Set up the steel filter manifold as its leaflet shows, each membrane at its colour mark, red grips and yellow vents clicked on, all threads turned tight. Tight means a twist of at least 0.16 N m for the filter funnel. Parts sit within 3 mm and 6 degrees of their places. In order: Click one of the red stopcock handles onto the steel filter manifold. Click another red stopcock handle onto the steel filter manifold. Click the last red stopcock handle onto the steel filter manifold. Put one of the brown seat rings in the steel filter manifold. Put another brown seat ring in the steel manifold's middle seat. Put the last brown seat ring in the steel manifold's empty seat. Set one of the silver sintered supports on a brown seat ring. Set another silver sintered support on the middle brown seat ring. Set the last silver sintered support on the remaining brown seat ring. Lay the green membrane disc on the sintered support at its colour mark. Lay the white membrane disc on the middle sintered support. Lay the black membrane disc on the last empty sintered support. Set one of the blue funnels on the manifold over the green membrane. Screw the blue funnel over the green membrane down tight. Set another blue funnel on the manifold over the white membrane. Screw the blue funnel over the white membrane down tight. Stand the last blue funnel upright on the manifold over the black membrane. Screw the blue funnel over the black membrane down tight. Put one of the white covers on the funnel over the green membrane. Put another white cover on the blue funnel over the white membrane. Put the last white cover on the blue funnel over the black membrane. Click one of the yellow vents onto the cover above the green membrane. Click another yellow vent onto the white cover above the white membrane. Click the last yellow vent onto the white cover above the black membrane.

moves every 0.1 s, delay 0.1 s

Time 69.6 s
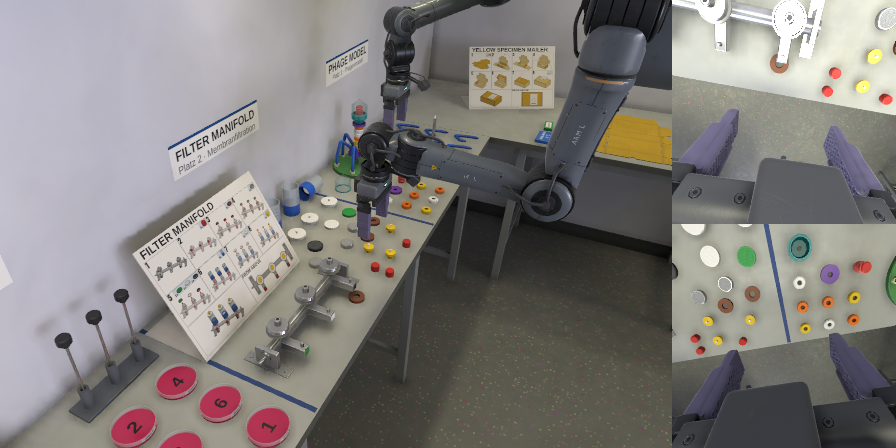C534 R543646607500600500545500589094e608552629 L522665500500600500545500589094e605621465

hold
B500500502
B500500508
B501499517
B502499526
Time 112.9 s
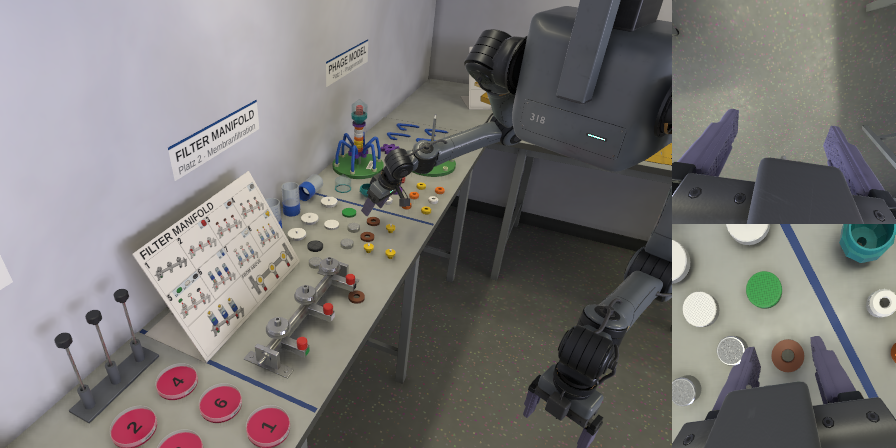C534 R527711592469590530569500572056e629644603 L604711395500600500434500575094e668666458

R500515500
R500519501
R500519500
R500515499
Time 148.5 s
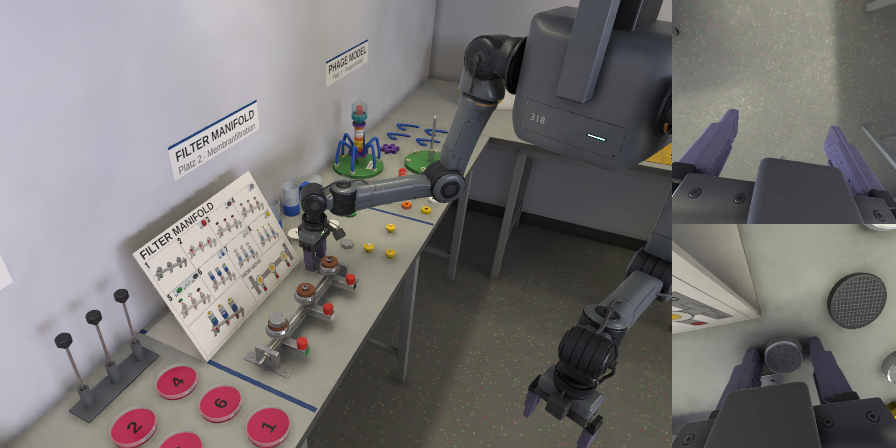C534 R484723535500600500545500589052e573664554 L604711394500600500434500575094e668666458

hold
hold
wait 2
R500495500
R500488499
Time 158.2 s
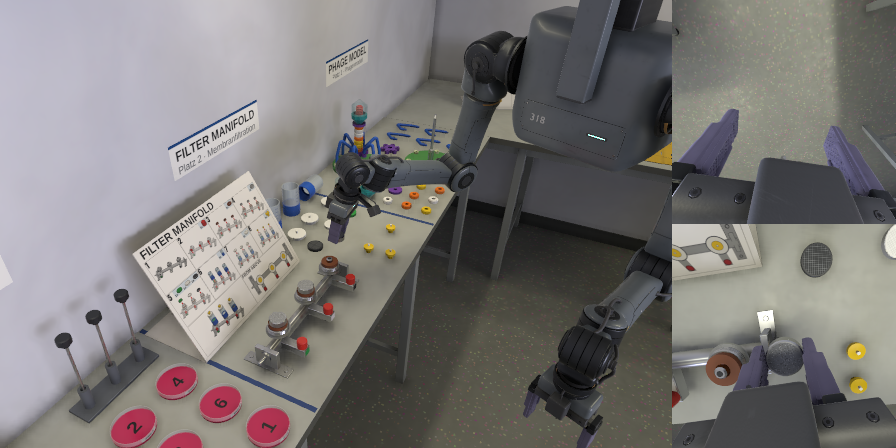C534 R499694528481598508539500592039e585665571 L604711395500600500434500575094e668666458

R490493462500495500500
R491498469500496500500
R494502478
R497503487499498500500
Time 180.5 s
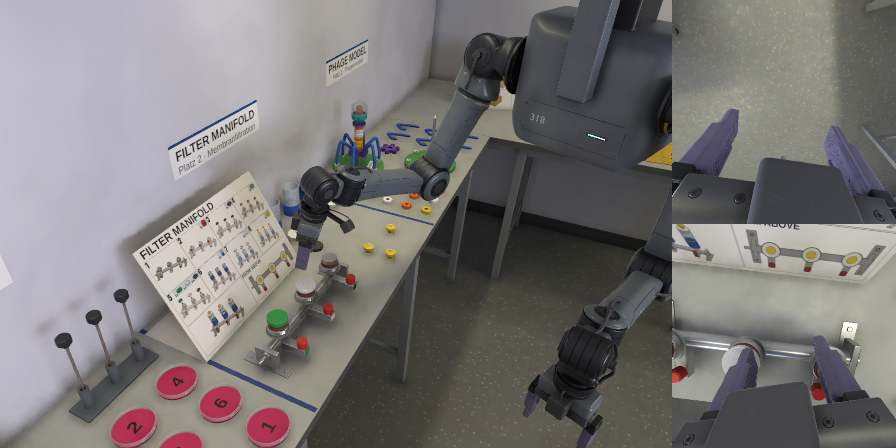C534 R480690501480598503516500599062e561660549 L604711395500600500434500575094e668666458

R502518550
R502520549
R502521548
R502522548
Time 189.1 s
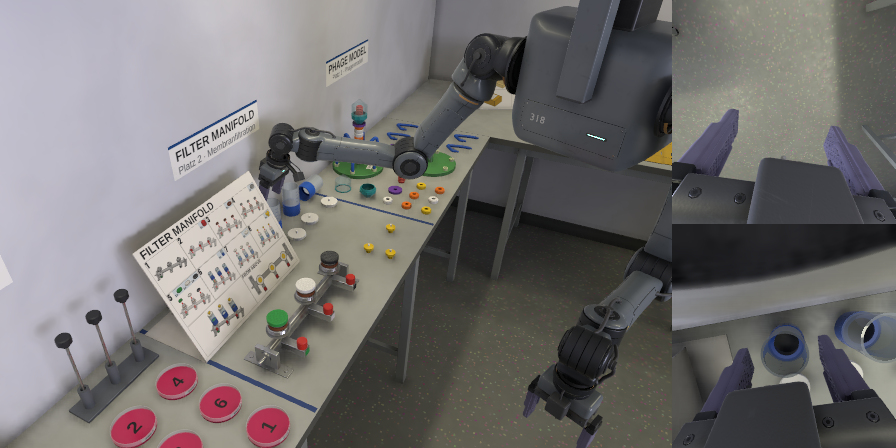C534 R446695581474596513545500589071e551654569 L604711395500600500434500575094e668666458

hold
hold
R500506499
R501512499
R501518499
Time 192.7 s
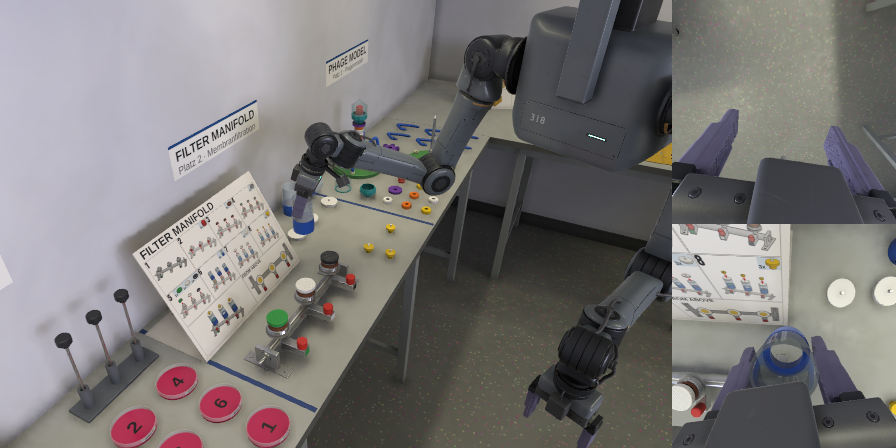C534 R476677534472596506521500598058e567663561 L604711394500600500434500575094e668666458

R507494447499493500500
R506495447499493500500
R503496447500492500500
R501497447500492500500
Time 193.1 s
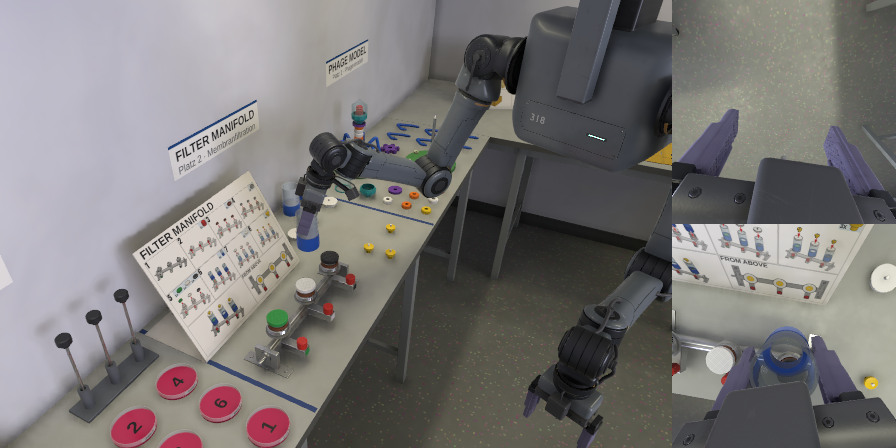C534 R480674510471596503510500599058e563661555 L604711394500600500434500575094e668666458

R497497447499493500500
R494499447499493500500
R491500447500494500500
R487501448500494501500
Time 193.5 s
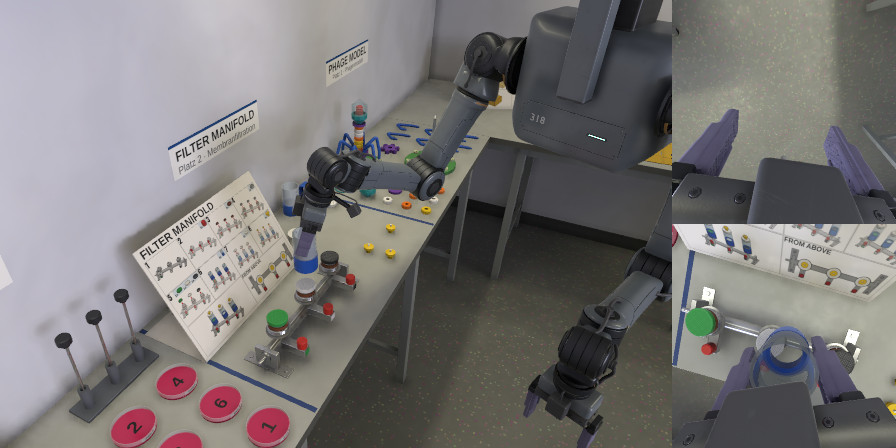C534 R479673487471596500499500600058e555657544 L604711394500600500434500575094e668666458

R483502450499494501500
R480503453499495500500
R479503461499496500500
R480503469499496501500
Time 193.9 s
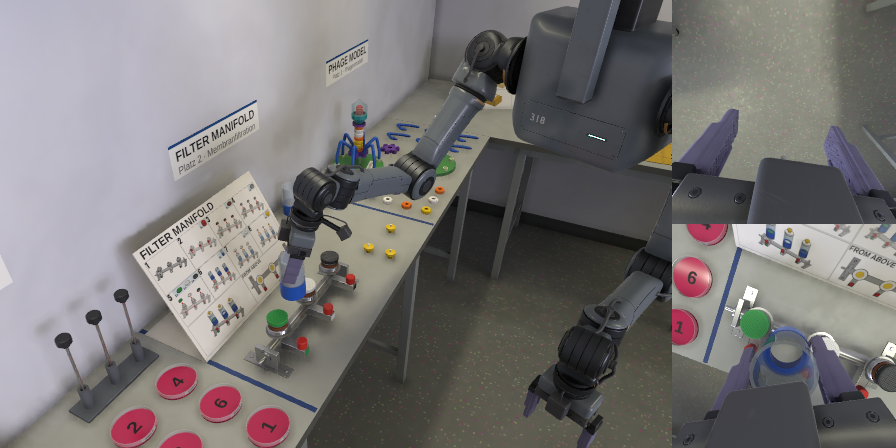C534 R473674464471596498490499600058e547647530 L604711395500600500434500575094e668666458

R485503480
R491502489
R496501496
R499500499
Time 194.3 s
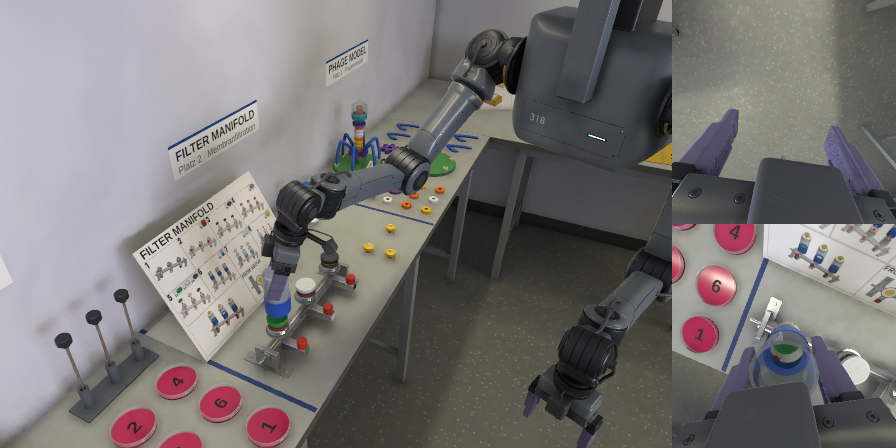C534 R466675454471596496487500599058e542639522 L604711394500600500434500575094e668666458

hold
hold
R499506500
R499513500
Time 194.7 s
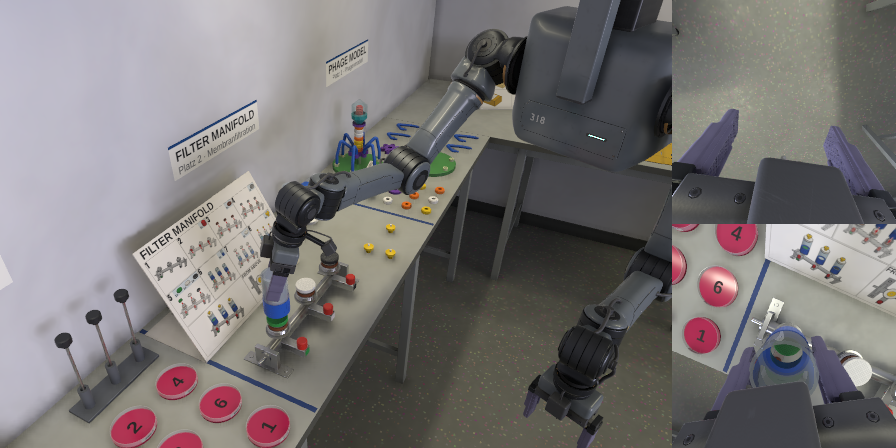C534 R466676454471595496487500599058e542639522 L604711394500600500434500575094e668666458

R500518501
R500520500500499500500
R500519500
R500516500
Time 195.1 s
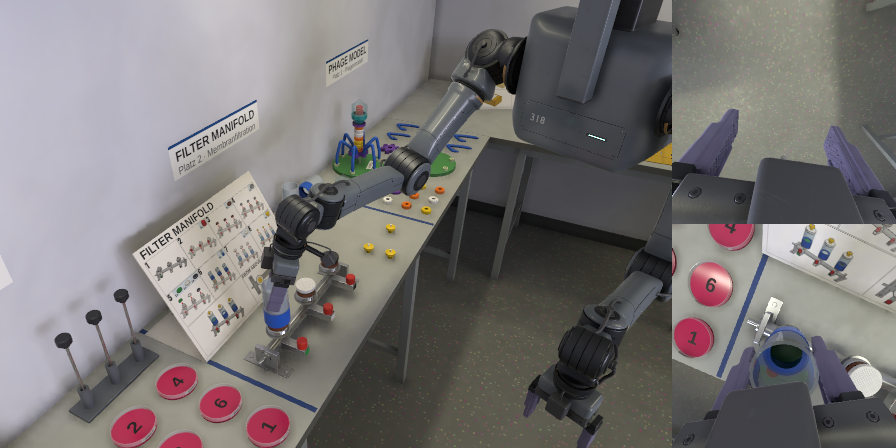C534 R466684454471596496486500599058e542640523 L604711395500600500434500575094e668666458

R500511500
R500506500
R500503500
hold
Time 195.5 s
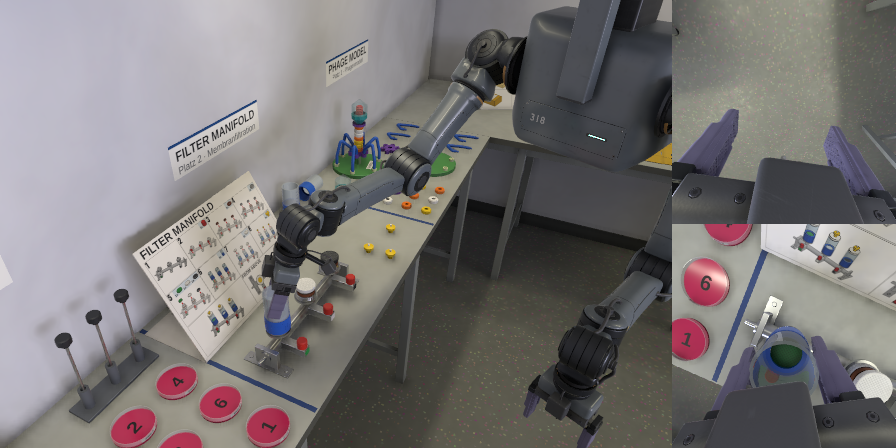C534 R466688454471596496486500599058e543641523 L604711394500600500434500575094e668666458

hold
R500501501500500500519
hold
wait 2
R500500500
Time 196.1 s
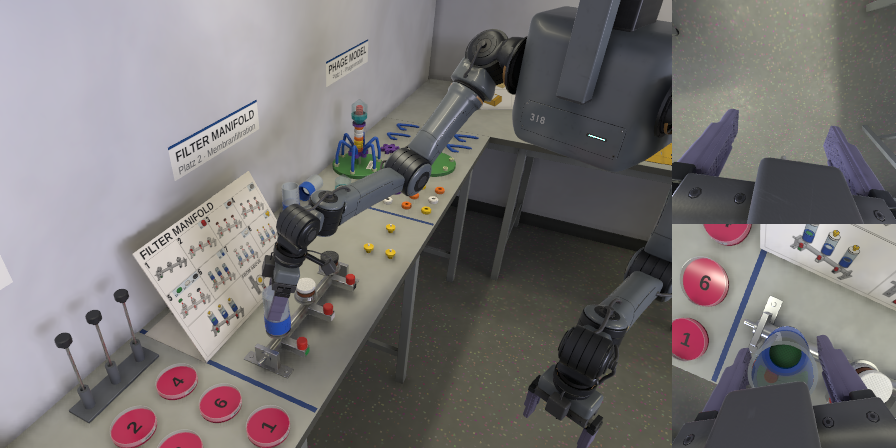C534 R466688454471596496486500599076e543641523 L604711394500600500434500575094e668666458

hold
R501499499501498497500
R502497500502494491500
R502494500504485485500
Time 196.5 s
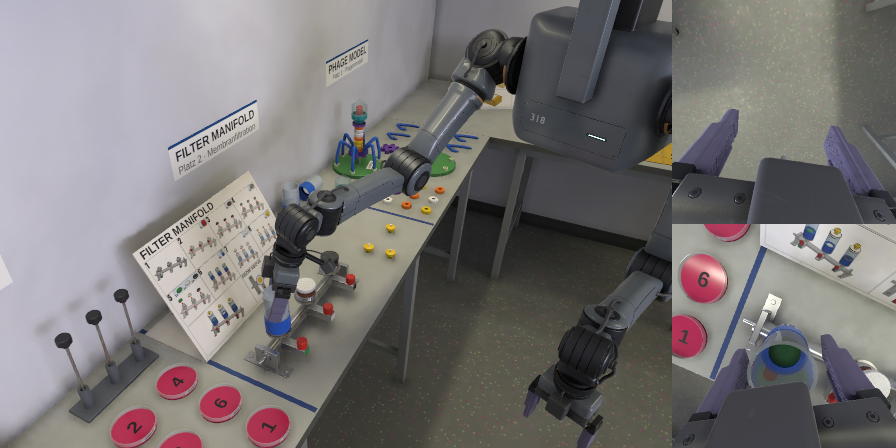C534 R466688454474597496483499599077e543640522 L604711395500600500434500575094e668666458

R502492500506474480500
R503492500506464483500
R503495499504457491500
R502500501502454498500
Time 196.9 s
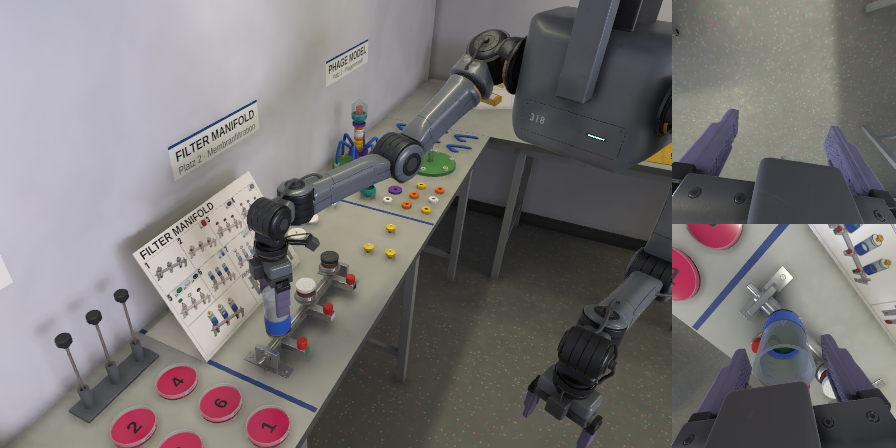C534 R467685454498600499449500586077e536626514 L604711394500600500434500575094e668666458

R501501501500454500500
R500500500500454500500
R499499500500454500500
R499500500500454500500
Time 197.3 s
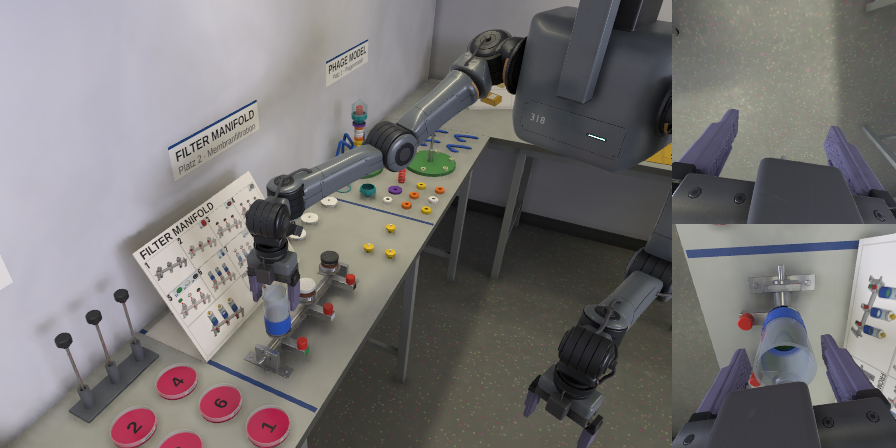C534 R467685454500600500405500532077e531619514 L604711395500600500434500575094e668666458

R500500500500454500500
R500500500500453500500
R500500500500453499500
R500500500500454499500
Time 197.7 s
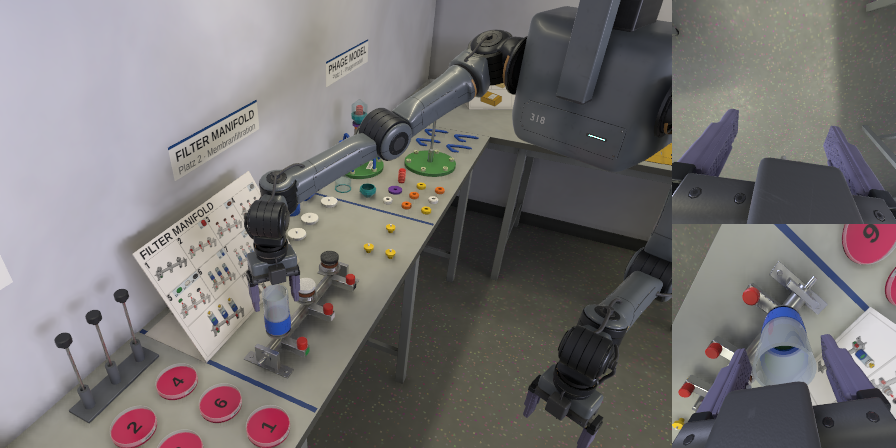C534 R467685454500600500412500453077e527612513 L604711395500600500434500575094e668666458

R500499500500454500500e500499500
R500500500500454500500
R500501500500453500500e500500500
R499499499500453500500e501504501
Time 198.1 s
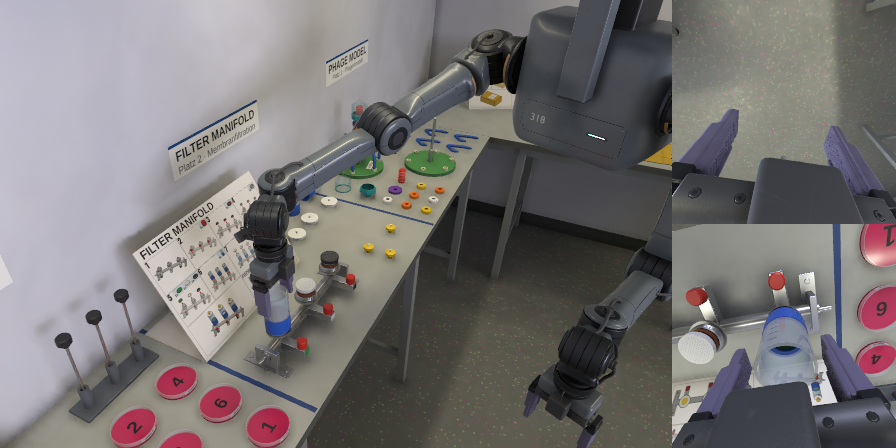C534 R467685454500600500464500407077e526608512 L604711395500600500434500575094e668666458

R500500500500454500500
R501500500500453500490e500500501
R499500500500453500500
R500501500500459500500e500502501
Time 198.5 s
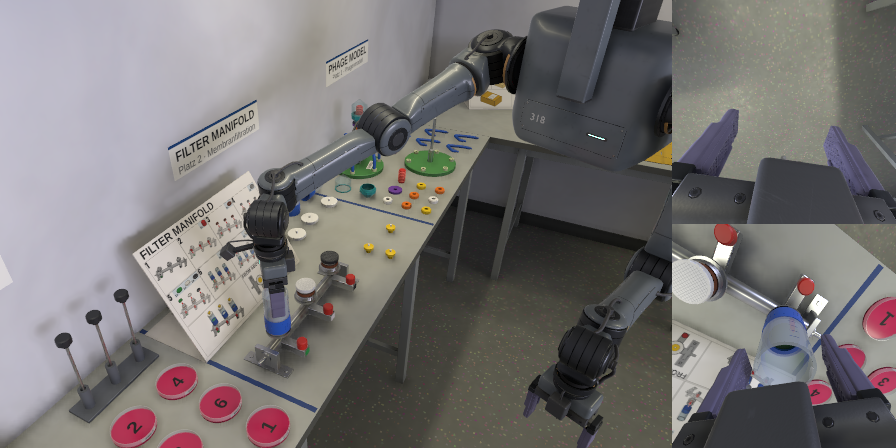C534 R467685454500600500534500406077e526609513 L604711394500600500434500575094e668666458

R500499500500468500500
R501501501500480500473
R499499500
R499500500500498500500
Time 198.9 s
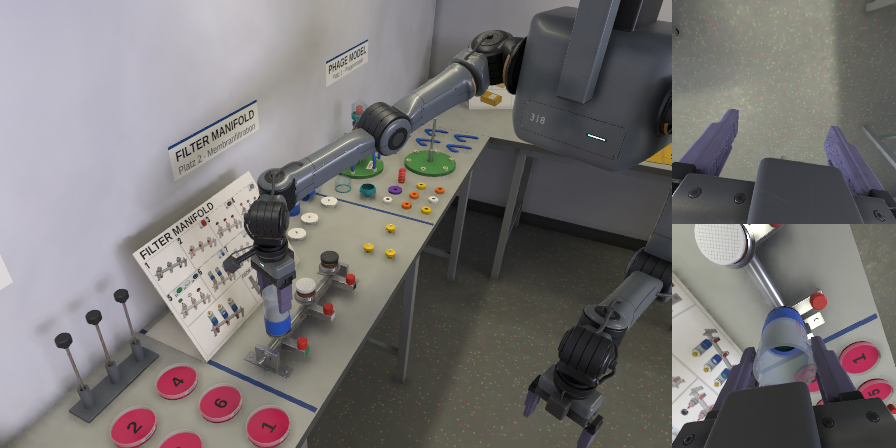C534 R467685454500600500569500428057e526608512 L604711394500600500434500575094e668666458

R499500500500500500500
hold
hold
R499500500500518500500e502507502
R499500500500536500500
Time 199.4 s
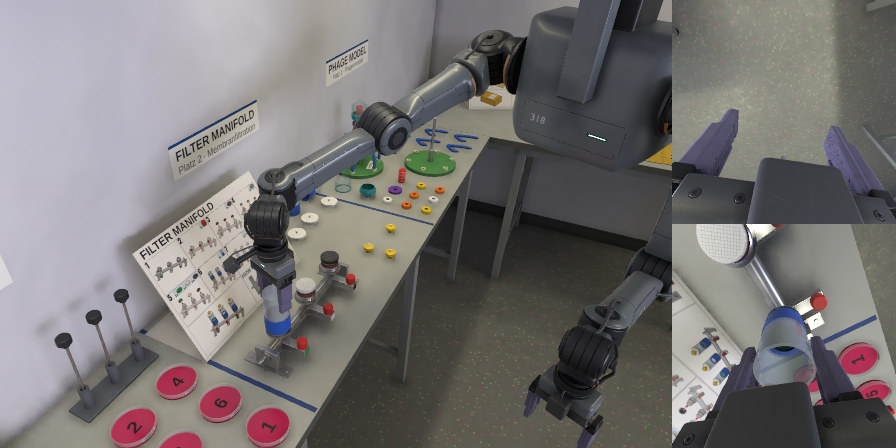C534 R467685454500600500570500428056e526608512 L604711395500600500434500575094e668666458

R499500500500545500500
R499500500500550500500
R499500500500552500500
R499500500500552500500
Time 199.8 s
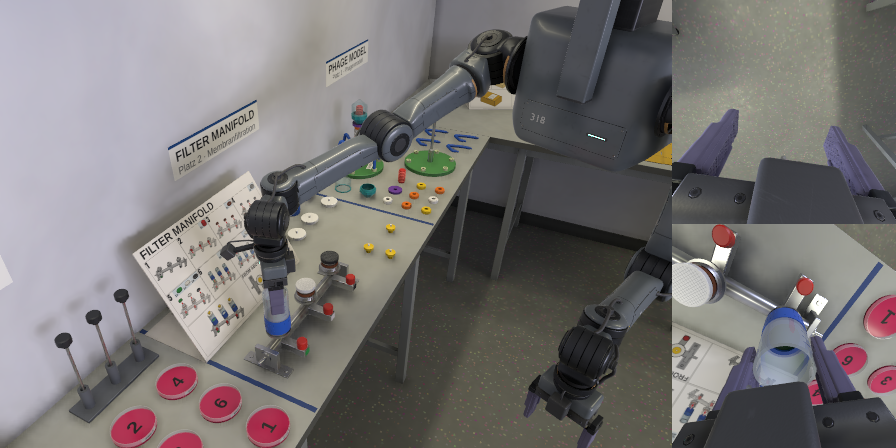C534 R467685454500600500514500401056e528613513 L604711395500600500434500575094e668666458

R499500500500552500500
R499500500500551500500
R499500500500551500500
R499500501500551500500
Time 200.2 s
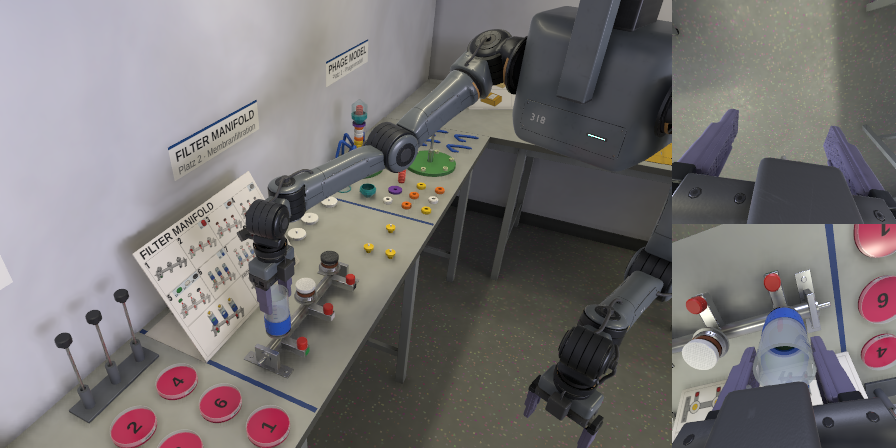C534 R467685454500600500440500420056e532621513 L604711395500600500434500575094e668666458

R499500501500551501500
R499500500500551500500
R499500500500551500500
R500500501500550501500
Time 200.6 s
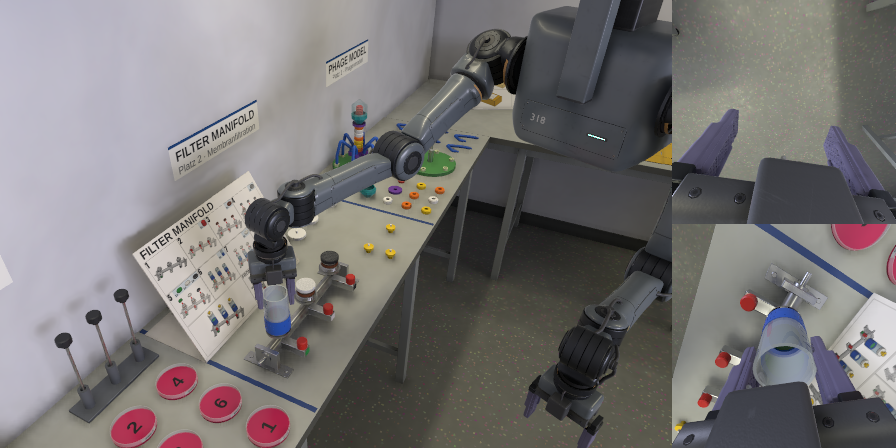C534 R467685454501600500401501487056e536625512 L604711394500600500434500575094e668666458

R500500501500550501500
R500500501500551500500
R500500500500551500500e502491489
R500500500500550500500
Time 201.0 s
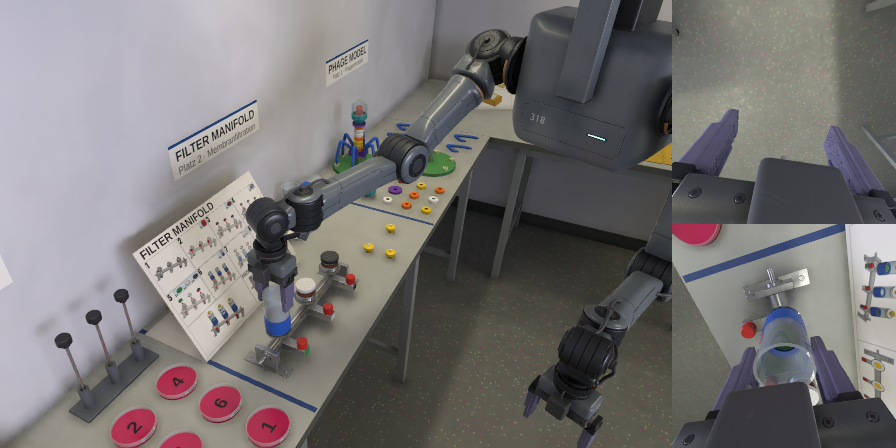C534 R467686454500600500421501561056e538625510 L604711394500600500434500575094e668666458

R500500500500550500500
R500500501500550500500
R500500501500550500500
R500500500500551500500
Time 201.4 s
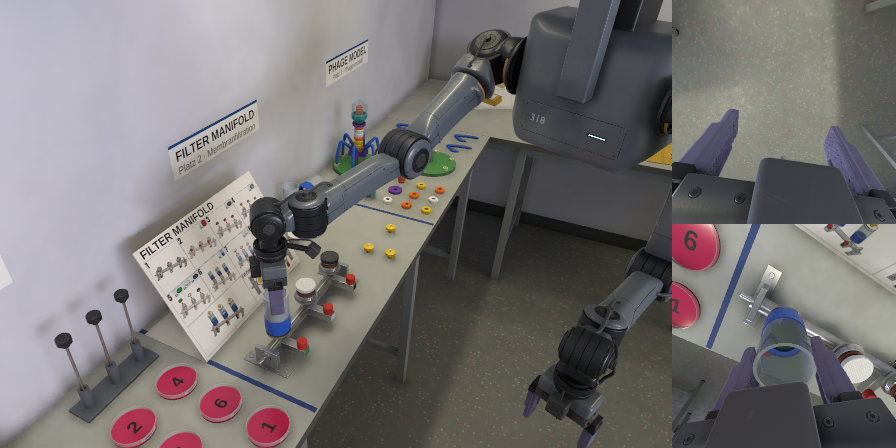C534 R467686454500600500486500599056e538619505 L604711394500600500434500575094e668666458

R500500500500551500500
R500500500500550500500
R500500500500550500500
R500500500500551500500e498494499
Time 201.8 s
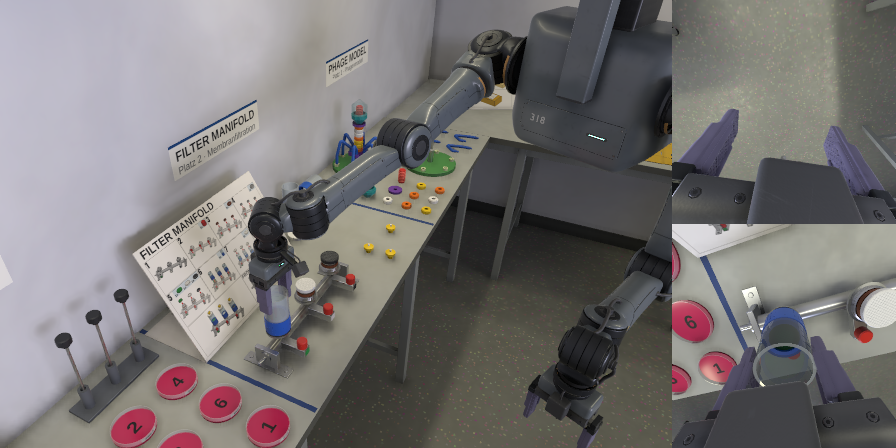C534 R467686454500600500560500580056e536611502 L604711394500600500434500575094e668666458

R500500500500551500500
R500500500500551500500e500500500
R500500500500551500500e500501500
R500500500500551500500e499502501
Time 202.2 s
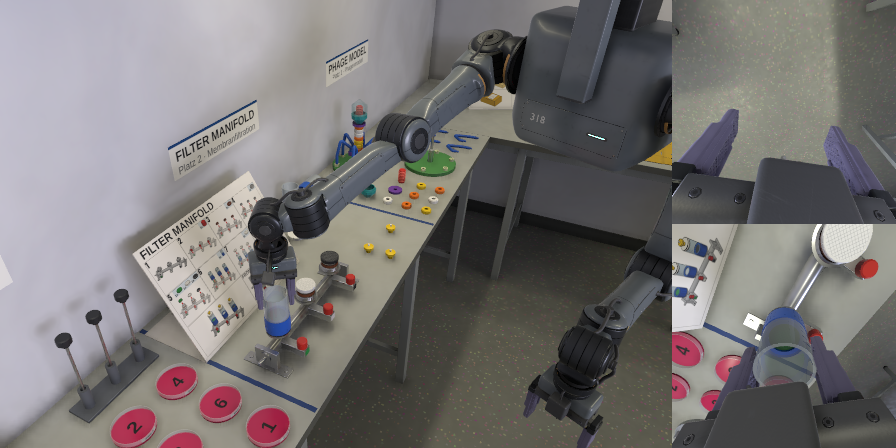C534 R467686454500600500599500514056e536609501 L604711394500600500434500575094e668666458

R500500500500551500500e498500501
R500500500500550500500e500500500
R500500500500548500500
R500500500500542500500e500502501
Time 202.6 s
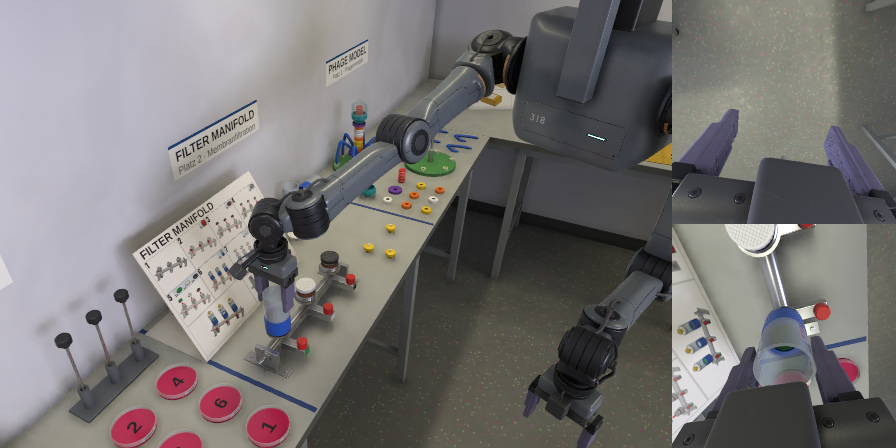C534 R467686454500600500581500441056e536609501 L604711395500600500434500575094e668666458

R499500500500525500500
hold
R499500500500501500500
hold
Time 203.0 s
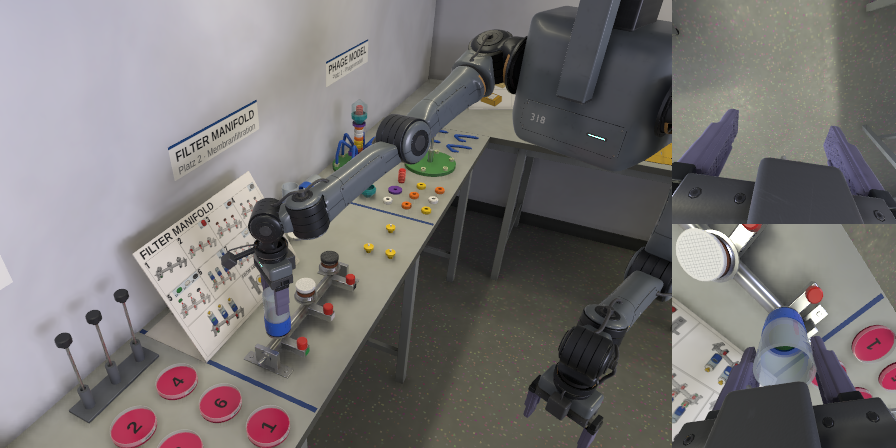C534 R467686454500600500551500414056e536609501 L604711394500600500434500575094e668666458

hold
R500500500500500500511
hold
hold
hold
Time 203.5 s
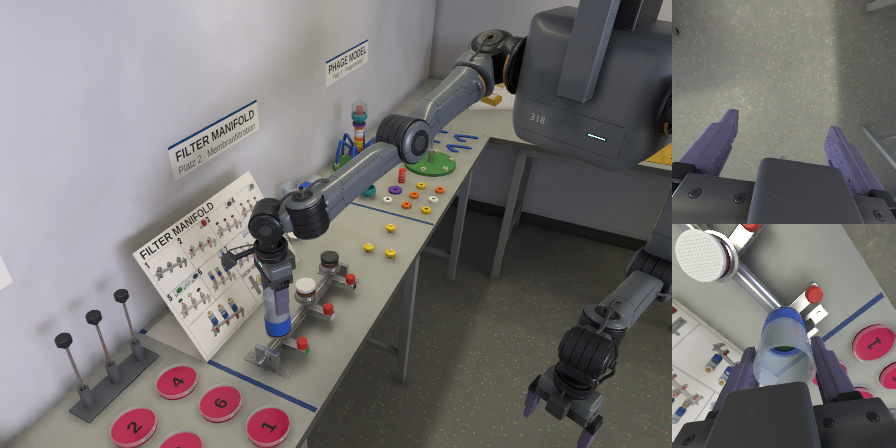C534 R467686454500600500551500414056e536609501 L604711394500600500434500575094e668666458

hold
hold
R500500500500497500500
R499500500500482500500
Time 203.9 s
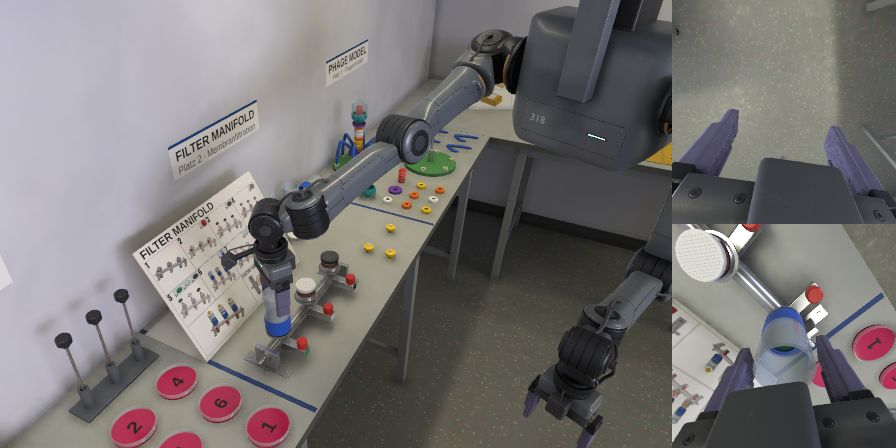C534 R467686454500600500551500414067e536609501 L604711394500600500434500575094e668666458

R500500500500466500500e504513503
R500500500500456500500
R501501500500451500500
R500500500500449499500
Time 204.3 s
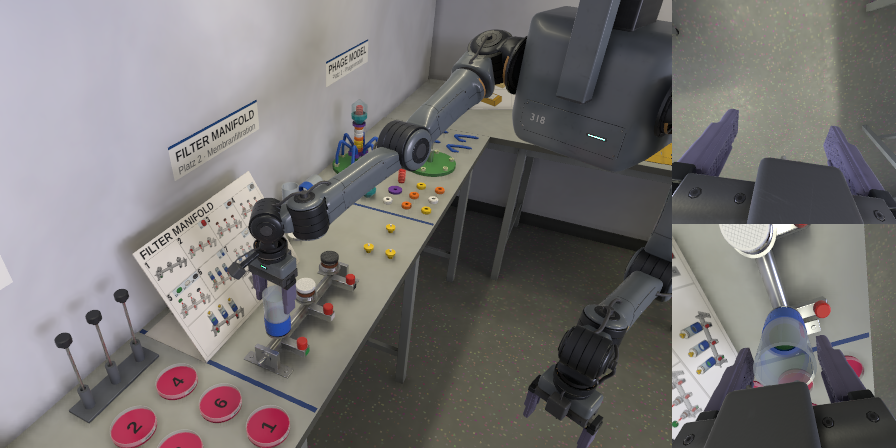C534 R467686454500600500588500453067e537614503 L604711395500600500434500575094e668666458

R500500500500448499500e502520512
R499500501500448500500
R501501501500449500500
R500500500499449500500
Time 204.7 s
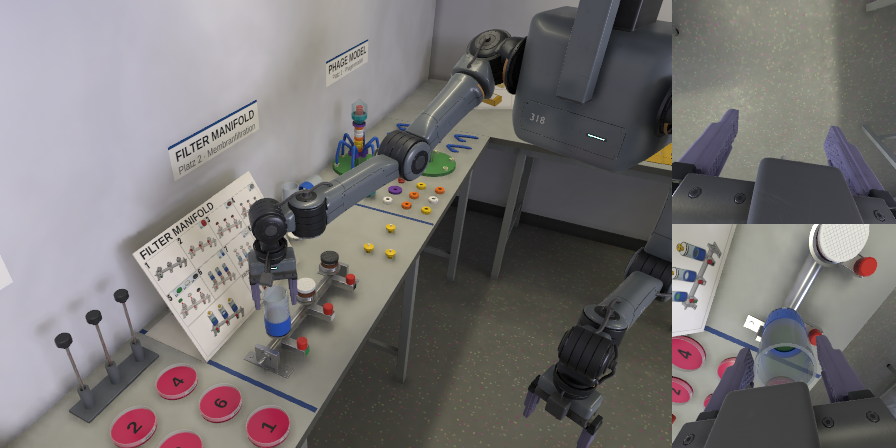C534 R467686454500600501595500530067e538622507 L604711395500600500434500575094e668666458

R499500500499449500500
R500500500500449500500
R500500500500449500500
R500500500500449499500
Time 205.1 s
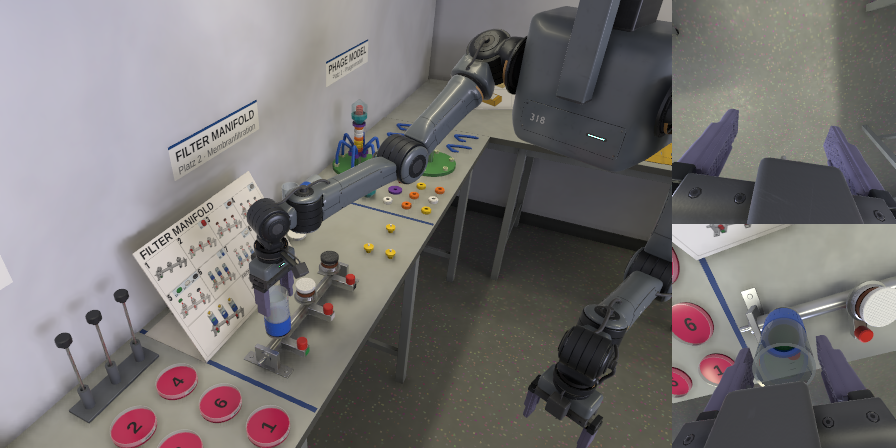C534 R467686454499600500545500589067e538626511 L604711395500600500434500575094e668666458

R500500500500449499500
R499500499500449500500
R500500500500449500500
R500500500500449500500
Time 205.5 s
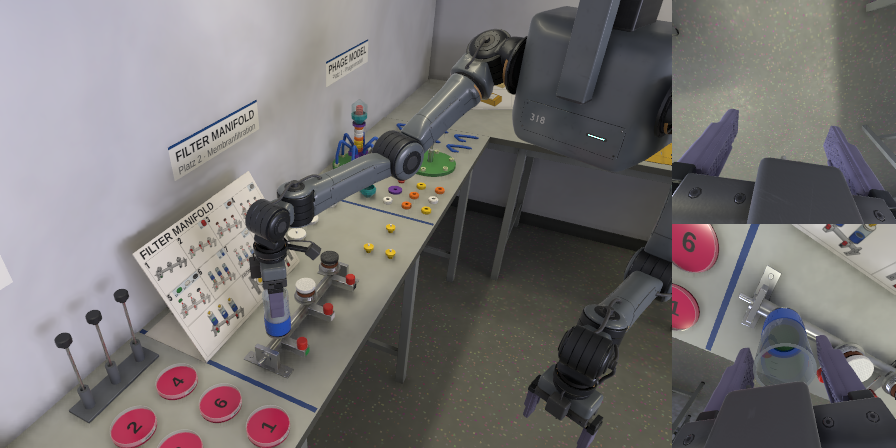C534 R467686454500600500468500595067e535625513 L604711394500600500434500575094e668666458

R500500500500449500500
R500499500500449499500e487480501
R500500500500449499500
R499499500500449500500
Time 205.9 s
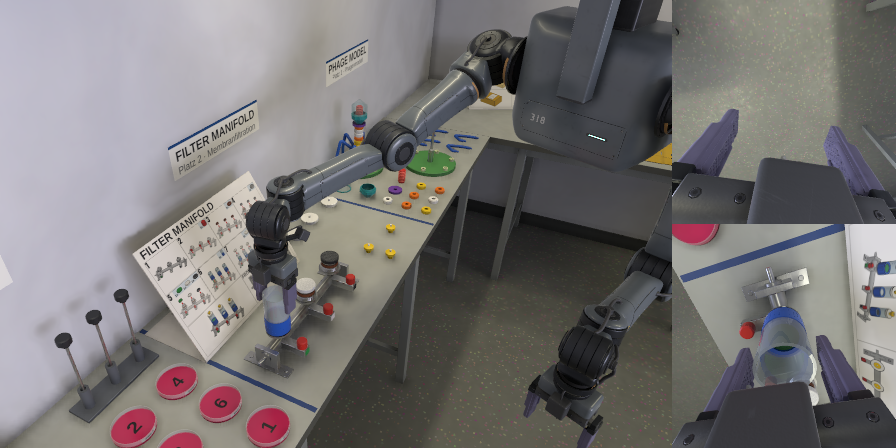C534 R467686454500600500410500544067e531619514 L604711394500600500434500575094e668666458

R500500500500449500500
R500500500500449499500
R500500500500449499500
R500499500500449500500e499498500
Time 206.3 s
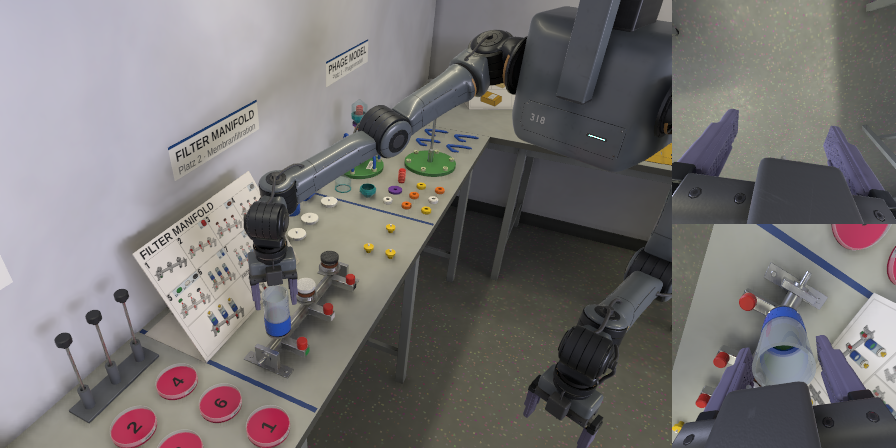C534 R467686454500600500406500467067e527610513 L604711395500600500434500575094e668666458

R501500500500448500500
R501501500500448500500e501502501
R499499499500449500500e501502501
R500501500500449500500e500501501
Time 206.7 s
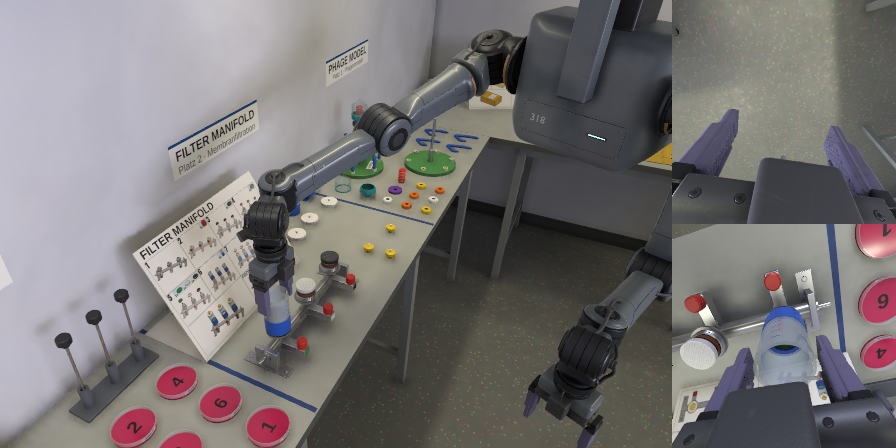C534 R467686454500600500457500410067e527609513 L604711394500600500434500575094e668666458

R500500500500448500500e500502501
R500500500500448500500e500501500
R500500499500449500500e500500500
R500500500500452500500e500500500
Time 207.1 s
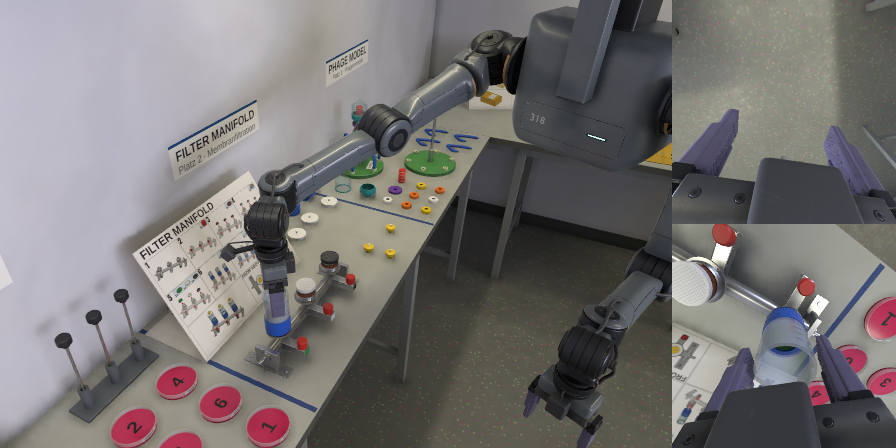C534 R467686454500600500534500406067e527609513 L604711395500600500434500575094e668666458

R500500500500458500484
R500500500500475500500
hold
R500500500500499500500
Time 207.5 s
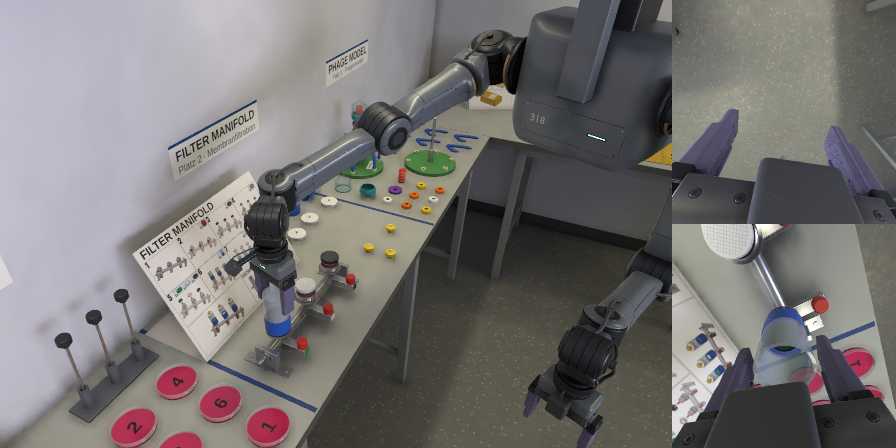C534 R467686454500600500575500434061e526608512 L604711394500600500434500575094e668666458

hold
hold
R500500500500503500500
R500500500500518500500
R500500500500535500500
